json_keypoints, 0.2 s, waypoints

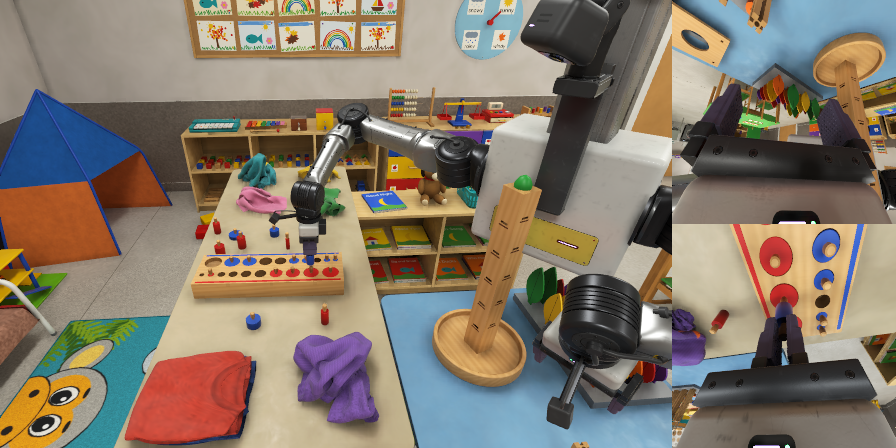R 294 -519 143, 0 0 -100, -70 -71 -1, 11. L 381 162 287, -40 7 -91, -18 -98 0, 94. Base. Camera 885 141 754, -63 -59 -51, -69 73 0
{"right": {"points": [293.3, -519.8, 262.6, 304.6, -508.6, 142.7, 283.1, -530.3, 142.5]}, "left": {"points": [428.8, 153.5, 397.1, 371.0, 105.4, 287.5, 391.0, 217.6, 287.0]}, "base": [0.0, 0.0, 0.000]}

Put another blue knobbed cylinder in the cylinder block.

{"right": {"points": [255.1, -540.7, 256.6, 262.4, -533.3, 136.6, 248.0, -547.8, 136.6]}, "left": {"points": [428.9, 153.5, 397.0, 371.1, 105.6, 287.4, 391.2, 217.8, 287.0]}, "base": [0.1, -0.1, 0.000]}
